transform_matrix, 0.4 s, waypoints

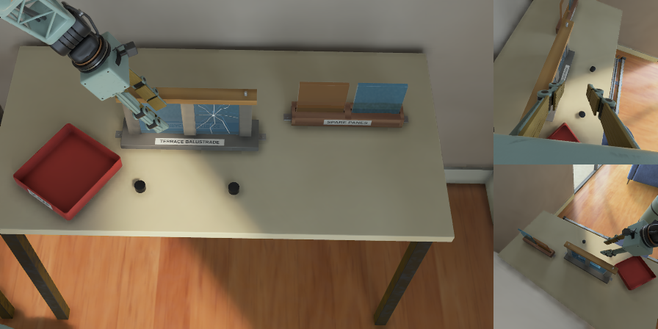R 674 -305 231, 0 -49 -87, -98 -16 8, 60. Camera -313 -532 1614, 52 0 -85, 2 -100 1
matrix: 0.177 -0.984 0.002 0.674 -0.858 -0.155 -0.490 -0.305 0.483 0.085 -0.872 0.231; gripper: 0.060

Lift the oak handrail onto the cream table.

matrix: 0.001 -1.000 0.008 0.762 -0.655 -0.007 -0.756 -0.363 0.756 -0.005 -0.655 0.246
